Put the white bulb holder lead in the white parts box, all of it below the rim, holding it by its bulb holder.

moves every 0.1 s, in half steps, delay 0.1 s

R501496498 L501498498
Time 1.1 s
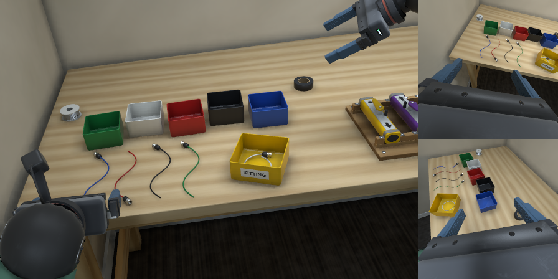C535 R558609490419553526517479596110e705527422 L439619385484549586599508514110e426651229

R498496496499500497500
R490500494499502494500
R479502492497506489500
R470504488494508482500
R466504486494506482500
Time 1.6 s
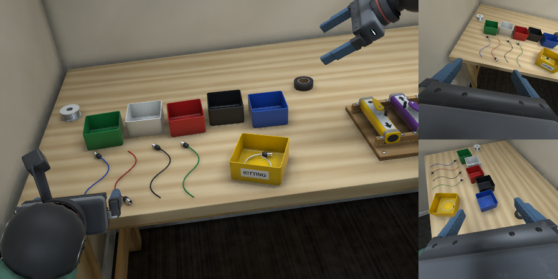C535 R555609489424559527518479596110e697519421 L439619385484549586599508514110e426651229

R472504488495506485500e418440508
R483502494496504488500e433454506
R485500493496504491500e436460505
R483500490496504491500e444470510
R479502489496504491500e459486522
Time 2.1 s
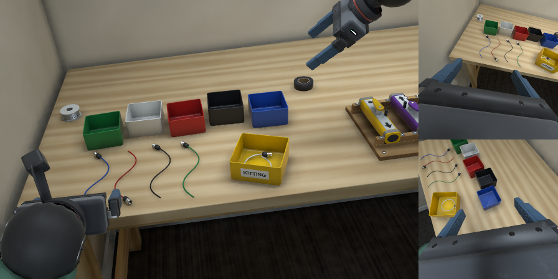C535 R548611487434569528521481596110e677501420 L439619385484549586599508514110e426651229

R470504488494506482500e449486530
R457506485491510476500e429478536
R452510475491512473500e418478539
R455514463492512474494e423482537
R462520446492510479500e428486533 L502496497
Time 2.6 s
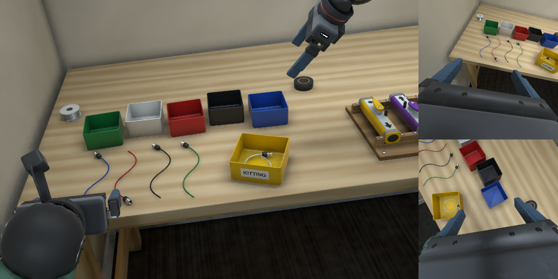C535 R537614482451583527525483596110e662496426 L438619385484549586599507514110e426651229

R468526429493508481466e436492536
R471530417494506482500e447506545
R473534411495506485465e453520561
R474538416494506487500e457534577
R476540424496504488465e458548591
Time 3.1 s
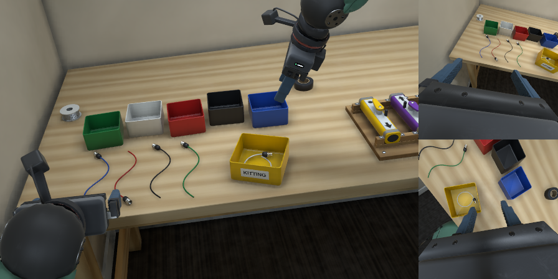C535 R529623461469592525529484594047e648496435 L439619384484549586599508514110e426651229

R478546444496504491500e458560599
R479550466496502495493e454568601
R480550487e460568593
R484546499498500499500e466566578
R489536503e470550557
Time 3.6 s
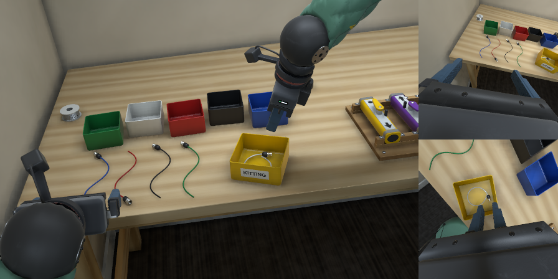C535 R522638451476594523530484594019e637515462 L439619385484549586599508514110e426651229

R493520503
R497508501
hold
hold
hold
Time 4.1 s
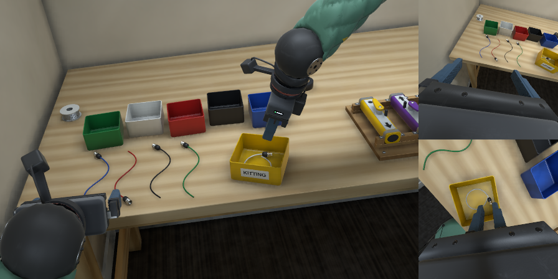C535 R521642452476594523530485594019e635518465 L439619384484549586599508514110e426651229

hold
hold
R502496497
R502494497
R502494497
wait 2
R494514501502500501500
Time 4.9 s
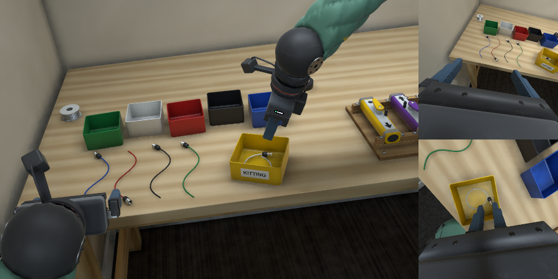C535 R521641452476594523530485594019e636517465 L439619385484549586599508514110e426651229

R490530505502502501500
R489542510 L499498497
R490546513
R494540510e458520523
R496532507e462516519
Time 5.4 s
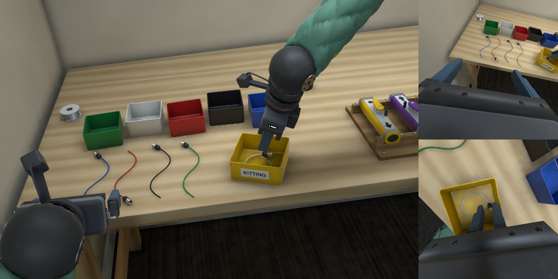C535 R519652455476594524531484594019e628521470 L438619385484549586599508514110e426651229

R498524503e468516518
R499516502e474512515
R500510500
R501506498499498502500
R501502494488492504500
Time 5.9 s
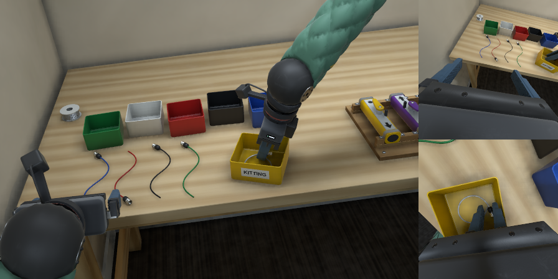C535 R518658456475594524531484594019e623524473 L439619384484549586599508514110e426651229

R501500491480488506500
R500496493487492506500 L503496499
R500496496
hold
R499498497501500498481
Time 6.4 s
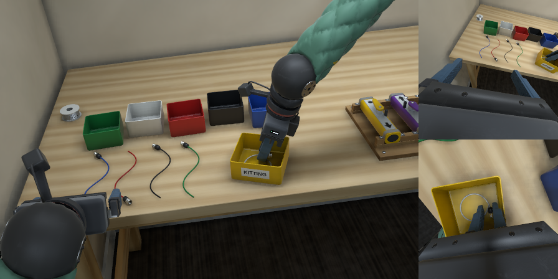C535 R518658455471595513525495597019e630529476 L439619385484549586599508514110e426651229

hold
hold
hold
hold
hold
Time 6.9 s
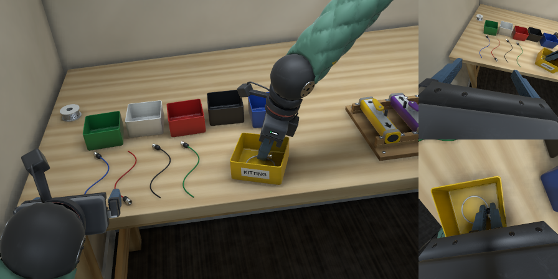C535 R518658455471595513525494597010e630529476 L439619385484549586599508514110e426651229

hold
R501484498
R501468498
R498446499e512478481
R497426501e522474476
R496408502500500500500e531476472
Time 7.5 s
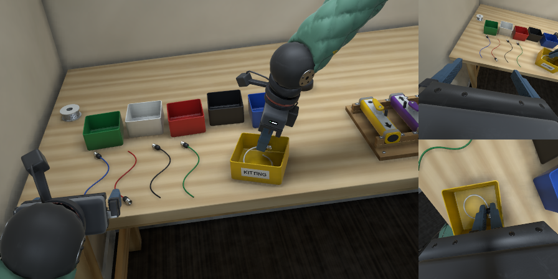C535 R517650455471595513525494597010e633526473 L439619385484549586599508514110e426651229

R493402503e532480475
R488408509e520486482
R476422516500498500500e500490493
R458444530502498501500
R442468542503496499500 L499498497
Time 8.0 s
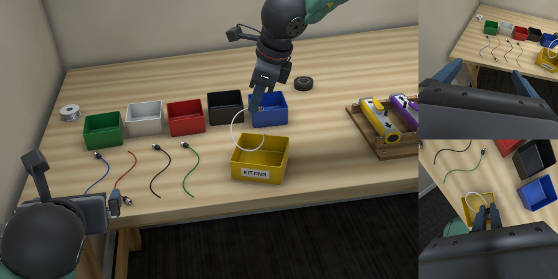C535 R512627458471595513524494597010e643521466 L439619385484549586599508514110e426651229

R428486552503496499500
R419494559503496502500
R418498560505494503500
R418498560505494503500
R418498560503496502500
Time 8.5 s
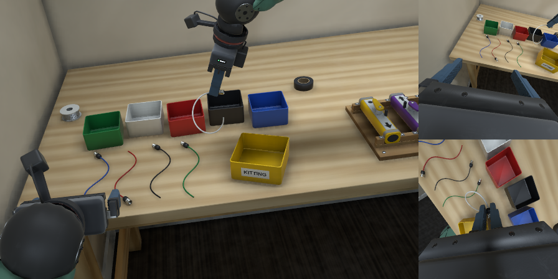C535 R491625474470594514520492598010e626521470 L438619385484549586599508514110e426651229

R418498560503496502500
R416498561505494503500e412524521
R416496561506494501500e420548535
R417496562504496500500e420552535
R419500563503496502500e415538520
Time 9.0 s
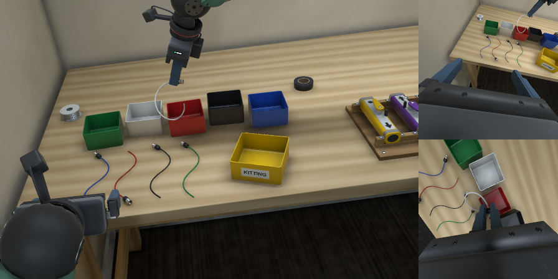C535 R467625491469594515515489598010e606527476 L438619384484549586599508514110e426651229

R426498555505494503500e417528510
R434496546e423528507
R454494533503498502500 L502496497
R471496520503498502500
R489496507
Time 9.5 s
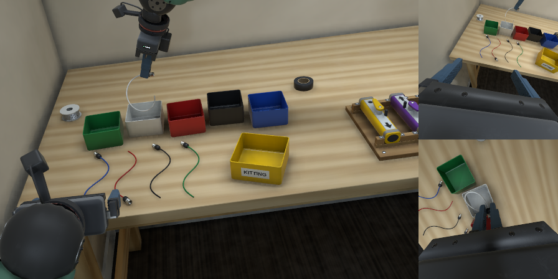C535 R449625504468593516511487598010e588534479 L438619385484549586599508514110e426651229

R499496502
hold
hold
hold
hold
R502496497
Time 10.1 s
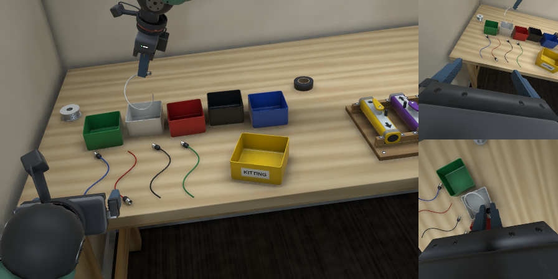C535 R449625505467593517511486598010e587534479 L438619384484549586599508514110e426651229

hold
R501498498
R501504498
R502516497
R503532495
R501546494
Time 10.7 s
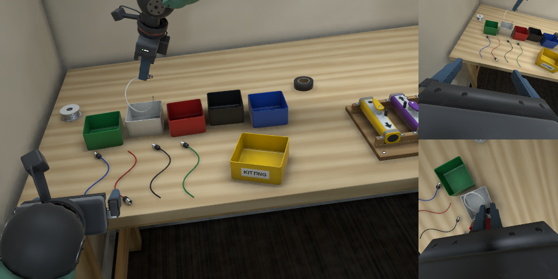C535 R449629505468593517511486598010e587535479 L439619385484549586599508514110e426651229

R501558494500500500500
R501566494499502497500
R502564492
R501556491499500497500e462534512
R500548493498500496500e464536513
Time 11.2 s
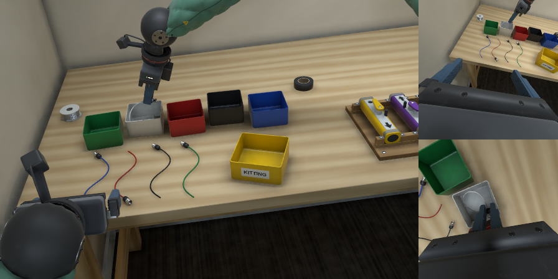C535 R449646503469594517512486598010e581538480 L438619385484549586599508514110e426651229

R499540494495500497500
R499534494495500497500
R499526494
R499516494498500499500
R500508496
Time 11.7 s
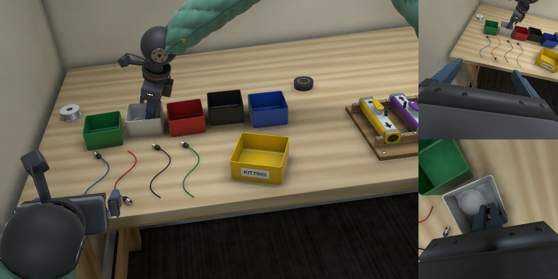C535 R448657502472595513512489599010e577544482 L439619385484549586599508514110e426651229

R501502498
hold
hold
hold
R501496498500500500510
R501496498500500500507
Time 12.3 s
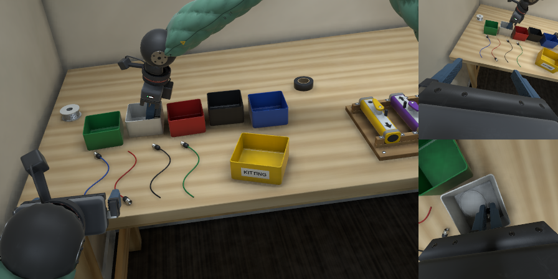C535 R448658502472595513512490599010e576545482 L439619384484549586599508514110e426651229

hold
hold
R501490498
R502482497
R502468497
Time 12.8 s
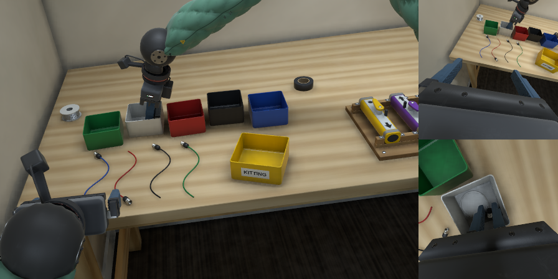C535 R448657503472595513512490599017e576545482 L439619385484549586599508514110e426651229

R501450498
R502432497
R506420494
R511414490e514482492
R518412483e519482493
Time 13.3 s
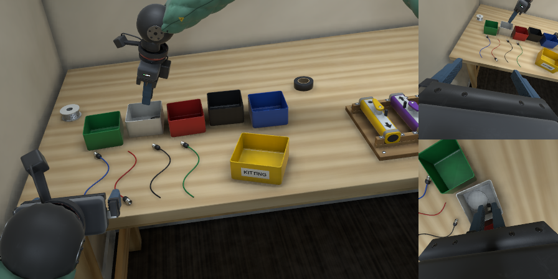C535 R449641502472595513512490599017e581539480 L439619385484549586599508514110e426651229

R523414479500500500525e526490500
R523424479e527508510
R519442484500502500540e516508508
R515460488500502500540e503502502
R508476491501500498540
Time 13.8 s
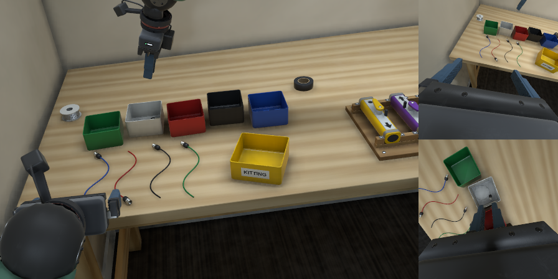C535 R454622497472595513512490599017e592536481 L439619385484549586599508514110e426651229

R504490493500500500540
R500496496500500500540
R501496498
hold
hold
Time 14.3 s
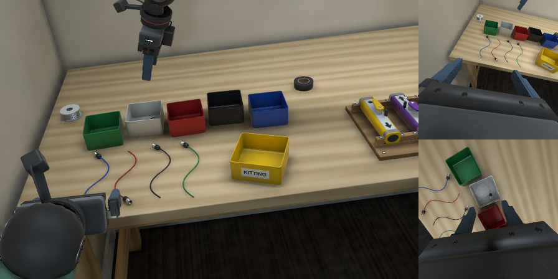C535 R455620497472595513512490599069e593535480 L439619385484549586599508514110e426651229

hold
hold
hold
hold
hold
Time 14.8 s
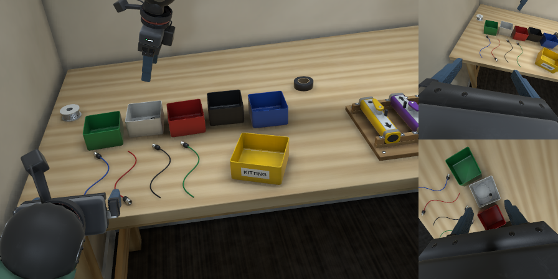C535 R455620497472595513512490599069e593535480 L439619385484549586599508514110e426651229

hold
hold
hold
hold
hold
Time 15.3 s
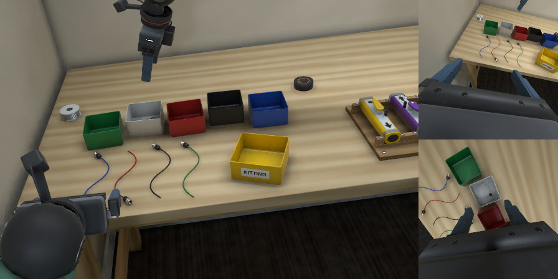C535 R455620497472595513512490599069e593535480 L439619385484549586599508514110e426651229

done
